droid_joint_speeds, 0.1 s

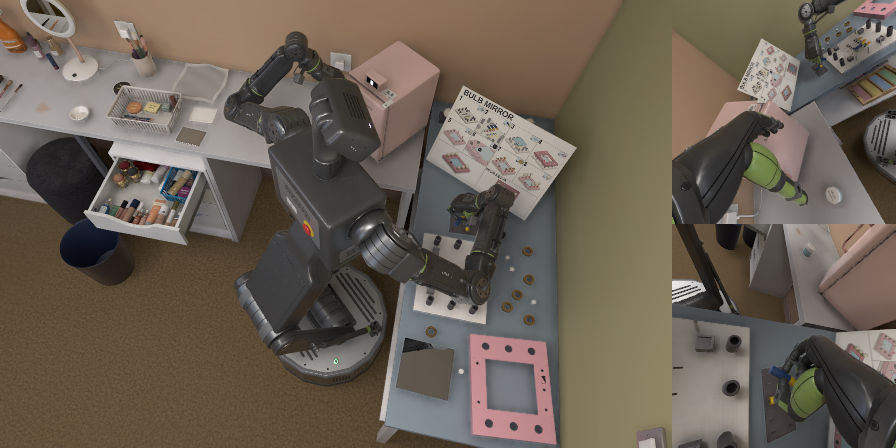R joints 41 31 -44 87 74 -87 -65, 449 -143 64, 3 -15 -99, -20 97 -15, 1, tips 18 35 106, 19 58 108, 7 45 63, -10 41 57, -22 42 52. L joints -16 57 57 138 100 -101 -7, 260 343 309, -1 0 -100, -78 63 0, 96, tips 15 12 123, 21 -106 124, 4 -106 125, -13 -107 122, -28 -104 102. Torso joints 445. Base. Camera -333 -567 1441, 27 41 -87, 83 -56 0

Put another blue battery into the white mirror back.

[-0.40, 0.37, 0.28, 0.75, -0.34, 0.32, 1.33, 1.00, 0.000, 0.000, 0.000, 0.000, 0.000, 0.000, 0.000, 0.000, 0.000, 0.004, 0.018, -0.005, -0.005, 0.002, -0.012, 0.00, 0.00, 0.00, 0.00, 0.00, 0.00, 0.00, 0.00, 0.000, 0.000, 0.000, 0.000, 0.000, 0.000, 0.000, 0.000, 0.000, 0.000, 0.000, 0.000, 0.000, 0.000, 0.000, 0.000, 0.000, 0.000, 0.00]
